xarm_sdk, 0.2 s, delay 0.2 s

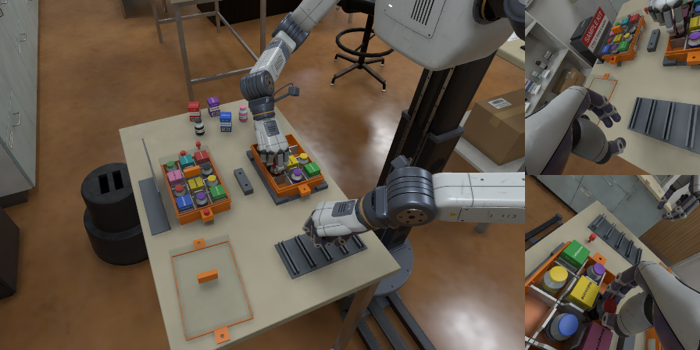R 429 -37 65, 4 4 -100, 3 100 4, 14, tips 16 30 125, 24 59 125, 6 59 126, -10 43 56, -22 42 51. L 472 276 153, 0 0 -100, -68 74 0, 23, tips 15 -28 124, 24 -66 126, 6 -66 125, -10 -41 66, -21 -39 59. Base. Camera 769 579 761, -30 -62 -72, -90 43 0
right.set_servo_cartesian([428.9, -36.8, 65.0, 177.6, 2.3, 178.0])
right.set_gripper_position(127)
right.move_thumb(15.5, 29.9, 124.7)
right.move_index(24.0, 59.3, 125.2)
right.move_middle(6.3, 59.1, 125.8)
right.move_ring(-10.1, 42.6, 55.9)
right.move_little(-21.8, 41.6, 51.0)
left.set_servo_cartesian([471.7, 275.6, 153.1, 179.9, -0.1, -137.3])
left.set_gripper_position(205)
left.move_thumb(15.2, -27.7, 124.4)
left.move_index(23.6, -66.1, 125.6)
left.move_middle(5.8, -65.5, 125.2)
left.move_ring(-9.8, -40.5, 65.6)
left.move_little(-21.0, -39.0, 59.5)
base.move(0.0, 0.0, 0.0)

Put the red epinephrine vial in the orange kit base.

right.set_servo_cartesian([429.0, -36.8, 64.1, 177.6, 2.3, 177.9])
right.set_gripper_position(110)
right.move_thumb(15.5, 29.3, 124.7)
right.move_index(24.0, 59.8, 125.2)
right.move_middle(6.3, 59.7, 125.8)
right.move_ring(-10.6, 42.1, 56.4)
right.move_little(-21.4, 41.6, 51.0)
left.set_servo_cartesian([471.7, 275.4, 153.3, 180.0, -0.1, -137.3])
left.set_gripper_position(204)
left.move_thumb(15.4, -27.6, 124.4)
left.move_index(23.5, -66.1, 125.7)
left.move_ring(-9.9, -40.5, 65.4)
left.move_little(-21.1, -38.9, 58.9)
base.move(0.0, -0.2, 0.0)
